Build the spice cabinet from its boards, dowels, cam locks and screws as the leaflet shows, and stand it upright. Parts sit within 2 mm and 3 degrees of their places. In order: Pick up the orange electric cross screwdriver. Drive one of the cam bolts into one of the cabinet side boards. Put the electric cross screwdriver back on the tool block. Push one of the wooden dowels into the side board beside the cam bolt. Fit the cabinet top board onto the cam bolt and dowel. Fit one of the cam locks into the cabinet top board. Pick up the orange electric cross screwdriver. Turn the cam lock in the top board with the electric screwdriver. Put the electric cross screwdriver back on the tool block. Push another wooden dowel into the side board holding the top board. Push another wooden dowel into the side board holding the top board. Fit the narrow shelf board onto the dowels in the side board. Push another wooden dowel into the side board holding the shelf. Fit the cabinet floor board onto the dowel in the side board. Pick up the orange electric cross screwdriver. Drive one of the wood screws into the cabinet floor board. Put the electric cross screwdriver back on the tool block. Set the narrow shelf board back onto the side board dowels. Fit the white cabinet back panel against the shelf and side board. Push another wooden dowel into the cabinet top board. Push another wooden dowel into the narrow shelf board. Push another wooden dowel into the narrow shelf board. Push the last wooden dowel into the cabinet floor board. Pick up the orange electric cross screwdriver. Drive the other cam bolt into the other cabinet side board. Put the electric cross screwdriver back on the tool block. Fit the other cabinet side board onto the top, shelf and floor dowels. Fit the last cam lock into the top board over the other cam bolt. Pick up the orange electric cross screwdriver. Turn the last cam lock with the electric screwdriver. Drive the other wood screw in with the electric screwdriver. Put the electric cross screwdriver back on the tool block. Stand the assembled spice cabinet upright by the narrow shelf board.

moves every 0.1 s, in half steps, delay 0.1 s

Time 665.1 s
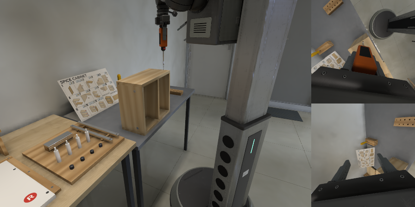C524 R550511592421558520556582485080e668463584 L514515520500600500528500404042e468424484

L500506498
L500512500
L502510500
hold
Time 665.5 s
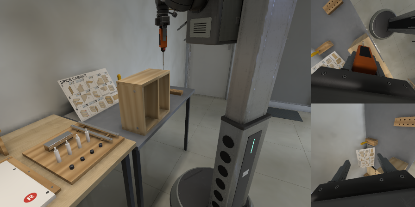C524 R550511591421558520556582485080e668463584 L514516519500600500528500404042e468425485

hold
L500496498
hold
hold
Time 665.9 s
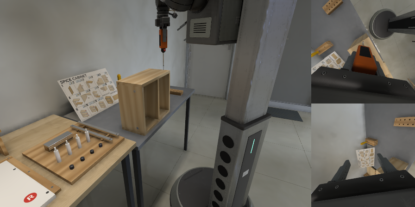C524 R550511592421558520556582485080e668463584 L514517519501600500528500404042e468425485

L500512500
L500524500
L500526500
L500520500
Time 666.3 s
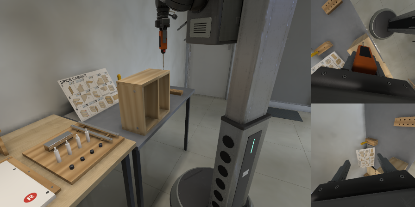C524 R550511591421558520556582485080e668463584 L514520519500600500528500404042e467427486

L500522498
L500528498
hold
L496530500
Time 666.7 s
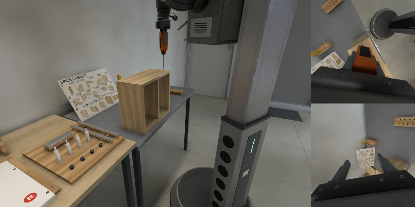C524 R551510591421557521556582485080e668463584 L515520519500600501529501404042e468428487

hold
L496530500
hold
L498530500
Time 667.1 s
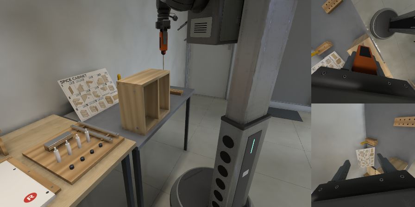C524 R551511591421557521556582485080e668463584 L515521519499600501529501404042e468428487

hold
L498530500
hold
L498530500
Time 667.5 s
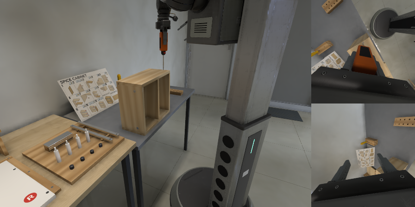C524 R551511591421557521556582485080e668463584 L515521519499600501529501404042e468428488

hold
hold
L498530500
hold
